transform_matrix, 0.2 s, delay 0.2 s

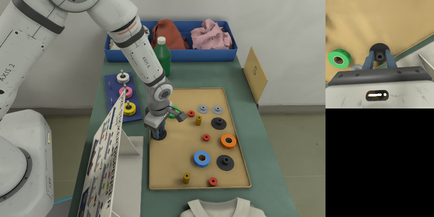R 525 86 19, 0 0 -100, -76 -65 0, 31. Base. Camera 365 -398 720, 22 62 -75, 95 -32 1
matrix: 0.651 -0.759 0.004 0.525 -0.759 -0.651 -0.003 0.086 0.005 -0.001 -1.000 0.019; gripper: 0.031
base: 0.000 0.000 0.000

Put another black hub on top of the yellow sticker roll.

matrix: 0.651 -0.759 0.003 0.526 -0.759 -0.651 -0.003 0.086 0.005 0.000 -1.000 0.025; gripper: 0.018
